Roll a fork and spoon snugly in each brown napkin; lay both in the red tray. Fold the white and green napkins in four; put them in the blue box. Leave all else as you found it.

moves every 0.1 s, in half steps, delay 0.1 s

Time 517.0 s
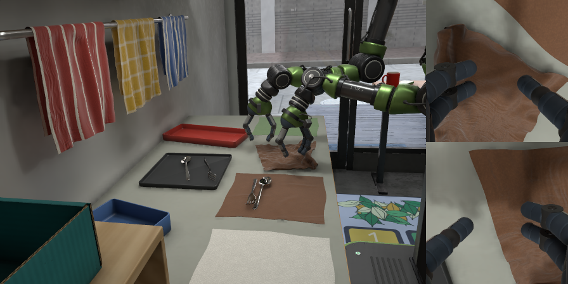C519 R538617585499600495598500482047t500467646i512532647m488532647e642563604 L559616537500600500404500470040t500529646i512472646m488472647e648565495

R524508550510496498500 L436504515500464500500
R519510539508498498500 L444508515500466500500
R514514523 L454514513500470500500
R507514513 L462518511498472500500
R506516507 L465520510498474500500
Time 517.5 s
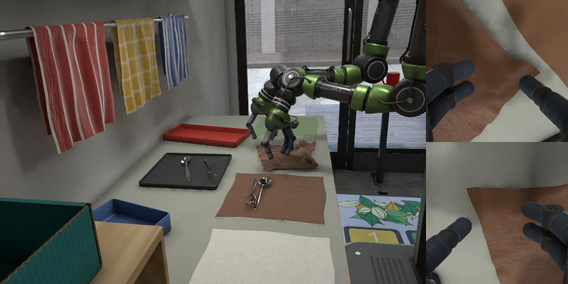C519 R542619593500600500599500483050t500466646i512532647m488533647e646564606 L547618540501600500414501448044t500531646i512470646m488470647e635566504

R506516507 L465520510500474500500
R506516507 L467520510500476502500
L477514507500482502500
hold
hold
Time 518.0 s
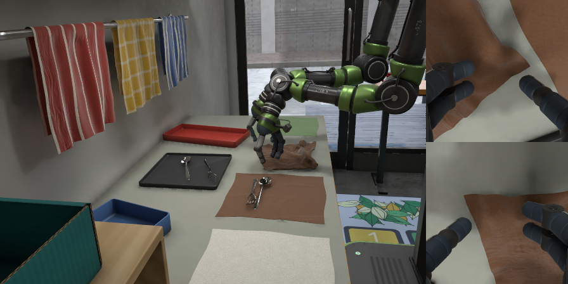C519 R543622594500600500599500483050t500466646i512532647m488533647e647564606 L540621541500600500424500435044t500531646i512470646m488470647e627565509

R502502501
hold
hold
R500508502 L502510501
R500516502 L504518501
R502520501 L506526499
